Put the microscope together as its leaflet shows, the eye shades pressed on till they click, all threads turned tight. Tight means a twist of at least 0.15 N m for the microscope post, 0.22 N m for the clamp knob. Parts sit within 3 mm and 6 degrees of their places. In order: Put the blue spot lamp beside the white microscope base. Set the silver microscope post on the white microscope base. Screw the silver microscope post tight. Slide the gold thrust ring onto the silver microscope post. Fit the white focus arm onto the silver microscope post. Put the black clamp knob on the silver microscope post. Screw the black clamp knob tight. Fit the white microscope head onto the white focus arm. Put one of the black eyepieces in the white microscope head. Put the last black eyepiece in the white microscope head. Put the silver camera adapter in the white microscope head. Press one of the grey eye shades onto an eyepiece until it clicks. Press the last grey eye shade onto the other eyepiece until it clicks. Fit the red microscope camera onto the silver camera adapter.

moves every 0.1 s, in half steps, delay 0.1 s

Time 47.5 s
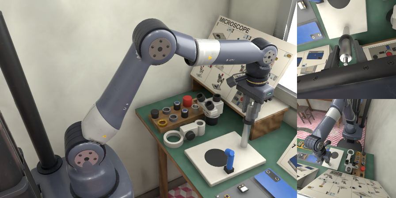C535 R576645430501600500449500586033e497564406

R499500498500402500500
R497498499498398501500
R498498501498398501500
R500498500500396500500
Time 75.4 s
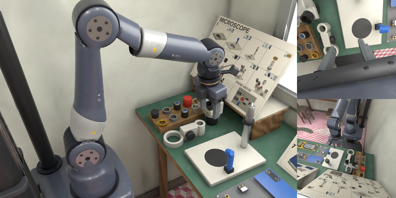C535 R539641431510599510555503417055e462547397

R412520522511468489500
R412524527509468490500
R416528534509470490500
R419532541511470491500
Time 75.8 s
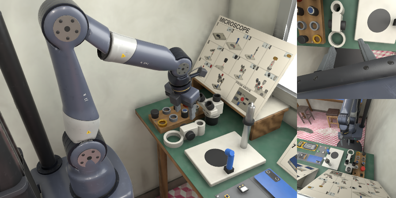C535 R520646436515597520573503432055e446544392

R426540551511470491500
R436546560510472492500
R451550567508476493500
R468556571508478493500
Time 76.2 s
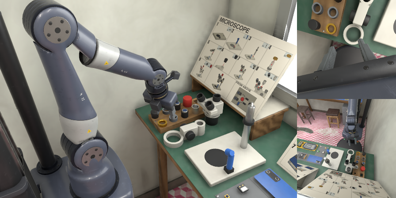C535 R503654447516594531587501450055e442544390

R487554564507486495500
R499550550504494499500
R505540539
R505530524
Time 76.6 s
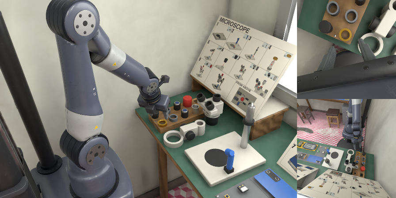C535 R499666460517592536592499460055e453546401

R504518511
R503508503
hold
hold
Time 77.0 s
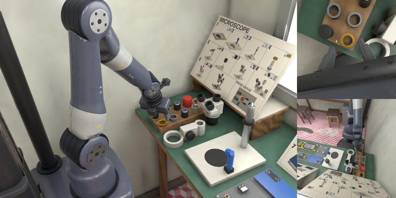C535 R500671464516592536592499460055e458547407

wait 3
R502498499
hold
hold
R500500500
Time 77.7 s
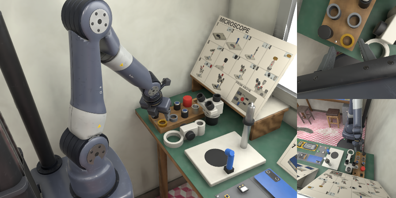C535 R500671464516592536592499460055e458547407

hold
R500502500
R503514503500498500500
R506528509
R506538510501498502500
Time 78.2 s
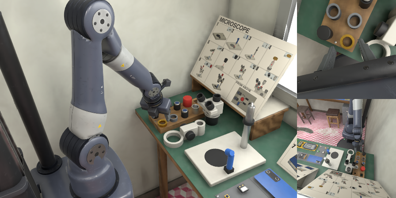C535 R501673465516592536592499461055e459548408

R507538512
R506530510
R503520507
R501510504
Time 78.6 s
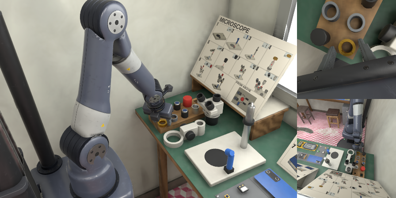C535 R502681467515592536592500461055e466551416

R500502500
hold
hold
R499498498500500500460
R499498498500500500460
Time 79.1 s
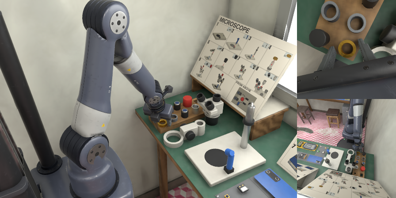C535 R502682468515592537592500461055e467552417

R499500498500500500460
R501500497500500500460
R501500497500500500490
R500500500500500500490
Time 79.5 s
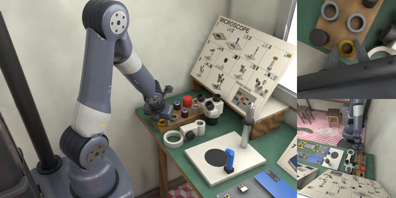C535 R502681468515592537592500461039e467552417

R500492500500500500490
R502476499
R509458496
R520446490
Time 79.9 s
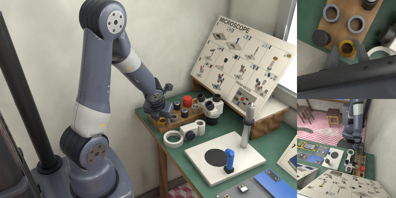C535 R502678468515592536592500462039e465551416

R536438481500506500500
R552432475500516500500
R563430468500522500500
R570430465500528500500
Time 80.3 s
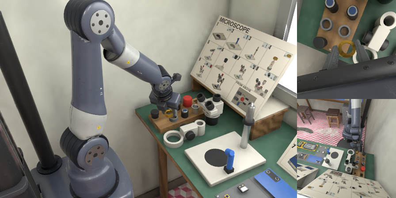C535 R511664463518592535589500455039e459547406

R574434464500532500500
R576440465497534499500
R576442465497534499500
R576446463500536500500
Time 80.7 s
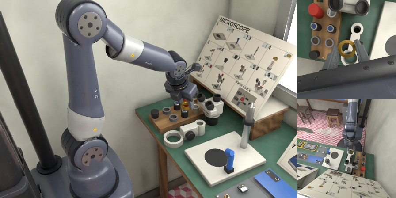C535 R528650455525592530576500435039e456546400

R575448461500536500500
R575450461499536498500
R575450461499534498500
R579450460499534498500
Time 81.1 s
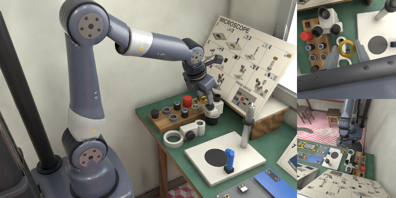C535 R544638447532592522556500417039e458546399

R582452458500534500500
R584454458500530500500
R583460456499526498500
R581468459499522498500
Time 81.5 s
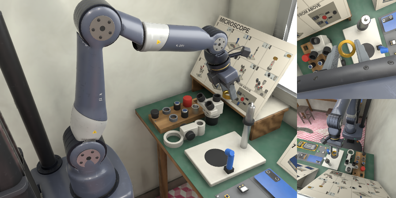C535 R562628438536592514534500406039e465548400

R570482465499514498500
R555500471500506500500
R537514481
R518524491
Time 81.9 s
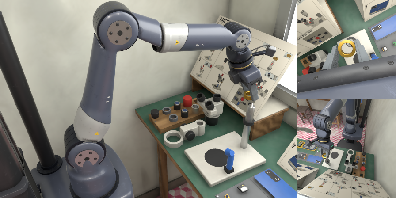C535 R576626431537592510526500403039e475551400

R505526496
R499524498
R497518499
hold
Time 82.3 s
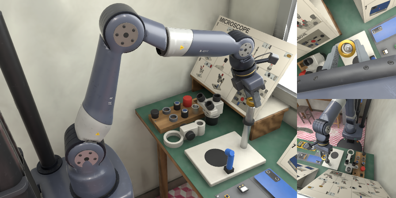C535 R578632430537592510526500403039e478553401

hold
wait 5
R497500499
R497502497501500497500
R499504496
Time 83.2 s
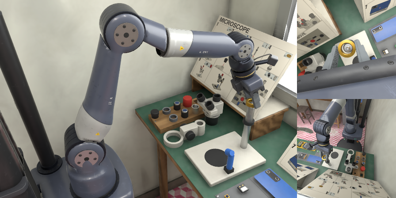C535 R578633430537592510526500403039e478553401

R499508496
R499510498
R499510498
R499510498
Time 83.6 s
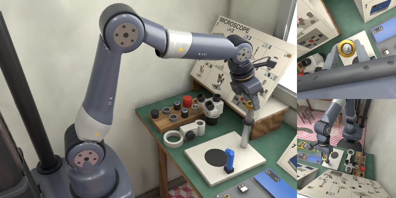C535 R578635430538592510526500403039e478553401

R497510499
R498510501
R500510500
R499510498
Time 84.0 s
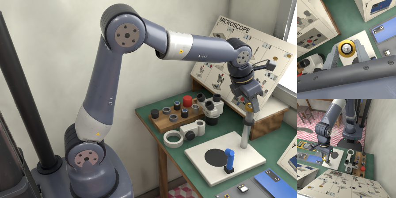C535 R578637430538592510526500403039e479553401

R499510498
R497510499
R497510499
R499508498
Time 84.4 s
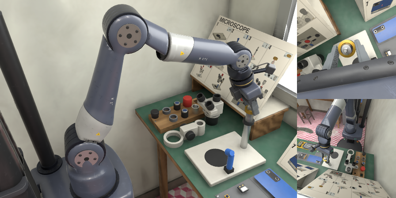C535 R578640430538592510526500403039e480553401

R499508498
R497510499
R498510501
R500510500
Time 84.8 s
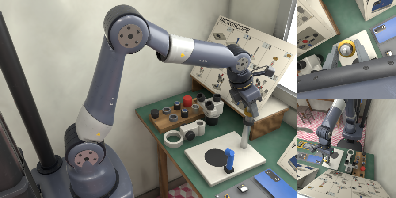C535 R578642430538592510526500403039e481554401

R499510498
R499510498
R499510498
R497510499
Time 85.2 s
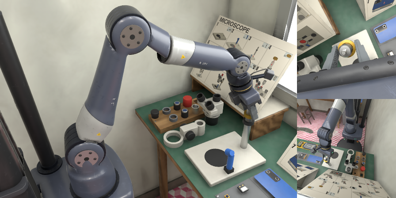C535 R578645430538592510526500403039e482554402

R497510499
R500508500
R500508500
R499508498
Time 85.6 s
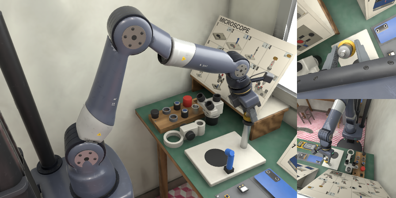C535 R578647430538592510526500403039e483555402

R497506499
R499504498
R499504498
R499504498
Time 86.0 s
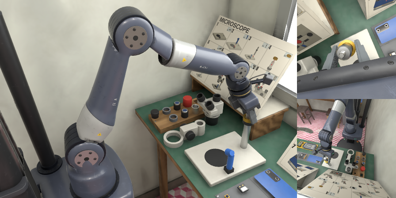C535 R578649430538592510526500403039e483555402

R498504501
R498508501
R498510501
R500498500
hold
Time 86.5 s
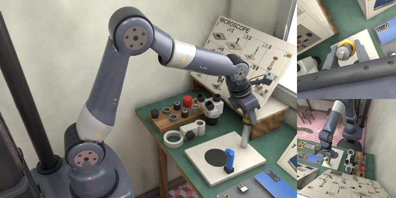C535 R578649430539592510526500403039e484555402

hold
hold
hold
R499500498500500500512
hold
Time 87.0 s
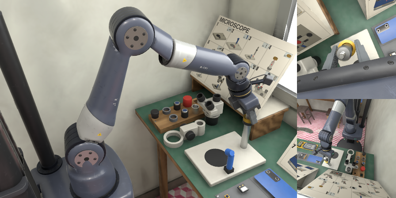C535 R578649430538592510526500403039e484555402

hold
hold
R496496500
R487484499
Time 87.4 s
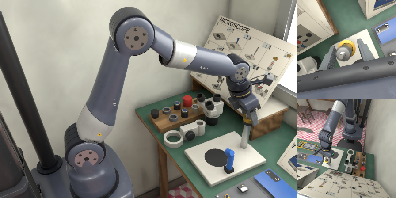C535 R578649430538592510526500403051e484555402

R477472501
R455470507
R433478516499498498500
R416494527501494497500
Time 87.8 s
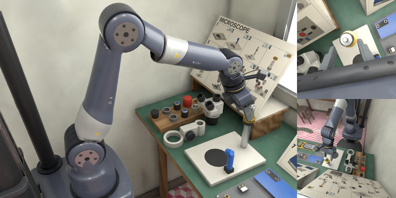C535 R571644431539592510526500403051e478552401

R408510535502492499500
R405524538502492499500
R407534542501492497500
R411542542501490497500
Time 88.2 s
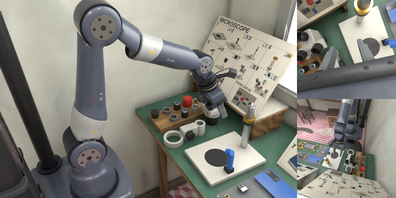C535 R551647439540591513531500405051e465548400

R414548543501490497500
R424554541502492499500
R437560541500494500500
R457562532500496500500
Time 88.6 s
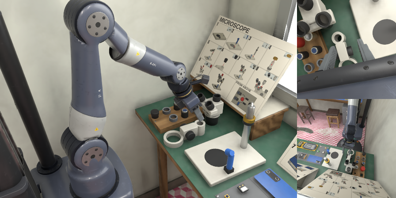C535 R533658449541590516537500407051e460547402

R476558525
R493544516
R501530508
R503514503
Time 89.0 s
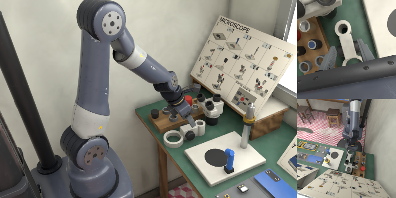C535 R529670454541590516538499408051e465550410

hold
hold
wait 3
R501500497
hold
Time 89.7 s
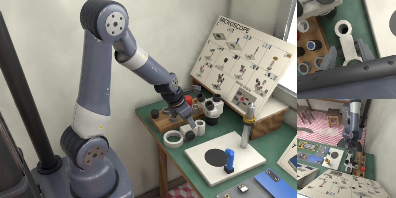C535 R530671454540590516538500408051e467550411

hold
R502500499
R507512501500498500500
R512526504
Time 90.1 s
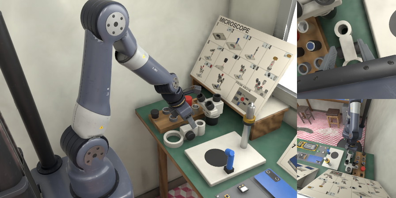C535 R530672454540590516538500408051e467551411

R516534507
R516534507
R512528504
R508520503
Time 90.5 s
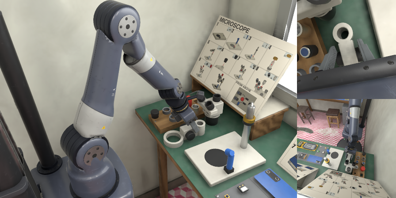C535 R533679455540590516539499408051e474554416

R504510500
hold
R499498498
hold
R499498498501500502460
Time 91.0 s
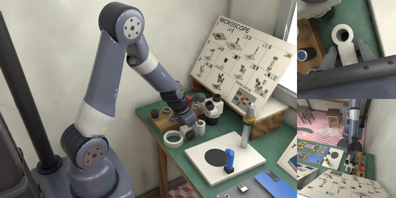C535 R534681456540590516539499408051e476556418

R499498498501500502460
R500500500500500500460
R500500500500500500464
hold
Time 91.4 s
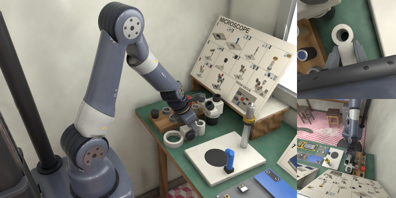C535 R534681456540590517539500408034e476556418

hold
R499498498
R499486498
R499468496
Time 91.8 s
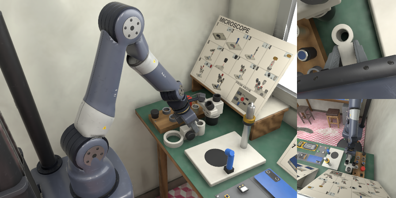C535 R534681456540590517539500408034e476556418

R499448487
R500436474
R502422462499498498500
R507412454
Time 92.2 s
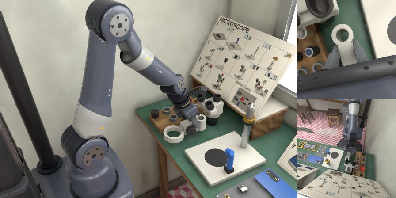C535 R534670452540590517539500408034e470551411

R517406450
R526408451
R533408454500498500500
R540410456
